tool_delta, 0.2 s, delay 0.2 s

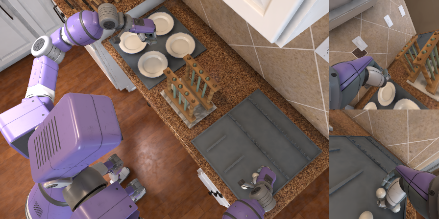R 367 1079 51, 0 100 0, 68 0 73, 38, tips 15 21 124, 24 73 125, 7 74 125, -10 40 66. L -94 815 598, 19 98 4, -96 19 -21, 0, tips 35 -65 102, 21 -42 63, 6 -40 64, -10 -38 59. Base. Camera 1118, -5 94 33, 100 5 0

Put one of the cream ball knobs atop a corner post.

R500500513500499500501t500500500i500500500r500500500 Lt500499500i500500500m499501501r500500501 B500500500
